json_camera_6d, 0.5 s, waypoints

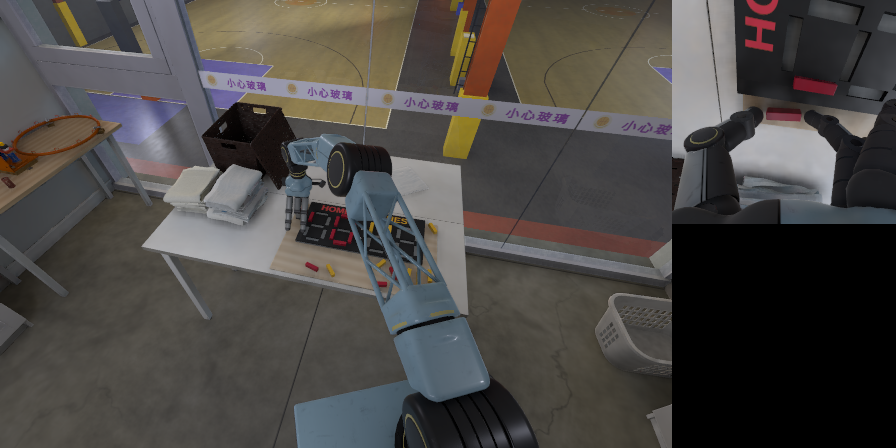R -141 -64 1286, 0 68 73, -12 73 -68, 56, tips 0 -41 176, 30 125 157, 0 39 178, -30 120 161. Camera 929, 0 -68 -73
{"arm": {"position": [-0.141, -0.064, 1.286], "rotation": [0.992, 0.091, -0.083, -0.123, 0.725, -0.678], "gripper": 0.056, "thumb": [0.000, -0.041, 0.176], "index": [0.030, 0.125, 0.157], "middle": [0.000, 0.039, 0.178], "ring": [-0.030, 0.120, 0.161]}}

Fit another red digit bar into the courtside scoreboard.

{"arm": {"position": [-0.141, -0.064, 1.287], "rotation": [0.992, 0.091, -0.083, -0.123, 0.725, -0.677], "gripper": 0.031, "thumb": [0.000, -0.036, 0.176], "index": [0.030, 0.124, 0.157], "middle": [0.000, 0.032, 0.178], "ring": [-0.030, 0.124, 0.157]}}
